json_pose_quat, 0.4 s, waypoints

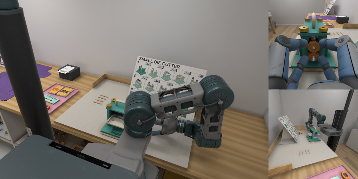R 387 32 119, 1 99 -11, 71 -8 -70, 42, tips 0 -30 158, 31 0 158, 0 31 158, -30 0 158. Base. Camera -286 -153 711, 80 29 -52, 37 -93 5
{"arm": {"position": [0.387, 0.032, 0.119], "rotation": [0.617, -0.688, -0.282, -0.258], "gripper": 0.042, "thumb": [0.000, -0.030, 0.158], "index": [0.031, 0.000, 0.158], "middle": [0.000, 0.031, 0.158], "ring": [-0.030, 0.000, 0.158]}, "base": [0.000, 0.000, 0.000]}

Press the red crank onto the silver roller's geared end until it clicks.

{"arm": {"position": [0.408, 0.011, 0.125], "rotation": [0.516, -0.730, -0.425, -0.146], "gripper": 0.029, "thumb": [0.000, -0.026, 0.158], "index": [0.027, 0.000, 0.158], "middle": [0.000, 0.026, 0.158], "ring": [-0.025, 0.000, 0.158]}, "base": [0.000, 0.000, 0.001]}
